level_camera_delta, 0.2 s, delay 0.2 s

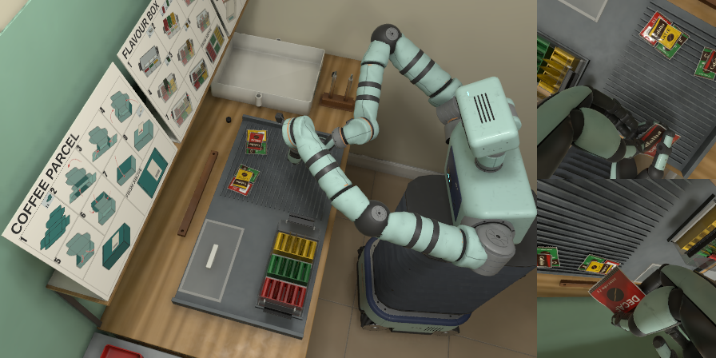R 128 1125 828, -90 9 42, -21 75 -62, 0, tips 12 33 104, 14 43 105, 4 44 105. L 127 1095 786, 37 60 71, 28 -80 53, 13, tips 13 -26 105, 18 -52 106, 4 -52 106. Base. Camera 1343, 2 85 52, 100 -2 0

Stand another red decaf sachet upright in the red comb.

R500500501t504515494i503487494m500496498 L507512514498499501487t500493500i500509500m500509500
